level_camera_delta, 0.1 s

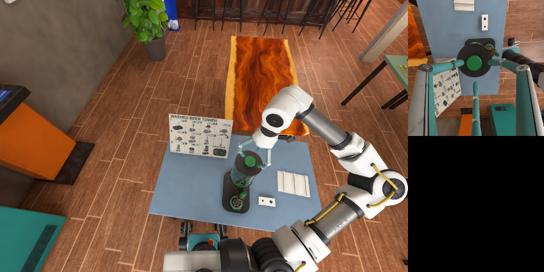R 208 651 302, 0 100 0, -64 0 -77, 69, tips 0 -41 199, 35 20 199, -36 20 200. Base. Camera 1115, 0 85 53, 100 0 0

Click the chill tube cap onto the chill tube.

R495490462500500500501t500500500i500500500m500500500 B500500500
